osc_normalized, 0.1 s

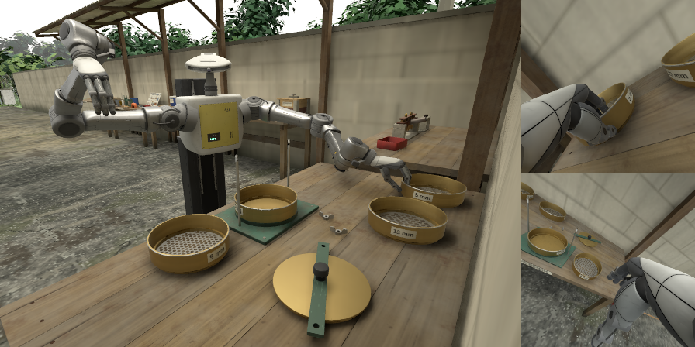R 397 -545 351, 0 0 -100, 100 0 0, 104, tips 9 -10 133, 25 112 135, 7 113 135, -11 113 131. L 902 311 29, 41 21 -89, -79 -40 -46, 1, tips 17 -43 134, 25 -64 134, 6 -58 135, -11 -59 131. Base. Camera 1340 -701 424, -75 58 -32, 62 78 -2

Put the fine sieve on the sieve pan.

[0.000, 0.000, 0.000, 0.000, 0.000, 0.000, -1.00, 0.000, 0.000, 0.000, 0.000, 0.000, 0.000, 0.000, 0.000, 0.000, 0.000, 0.000, 0.000, 0.001, -0.005, 0.010, 0.000, 0.000, 0.000, 1.00, 0.001, -0.019, -0.010, -0.001, 0.007, -0.004, 0.004, 0.008, -0.005, 0.000, 0.011, -0.001, 0.000, 0.000, 0.000]
